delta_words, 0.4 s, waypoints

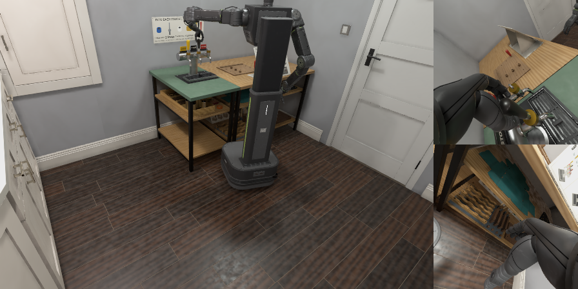R 600 855 2060, 20 98 -2, -39 10 91, 81, tips 13 -10 103, 18 89 104, 3 90 105, -11 90 102, -24 88 86. L -129 434 2277, 0 100 0, -79 0 -61, 37, tips 13 -14 105, 20 -63 106, 5 -64 105, -8 -34 50, -18 -33 46. Base. Camera 1515, 3 55 84, 100 -5 0

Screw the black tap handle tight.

Rt500500500i500500500m500500500r500500500l500500500 L left 1 down 1 ccw 25 tipleft 1 open 1t500501500i500499500m500499500r500500503l500500502 B500500500
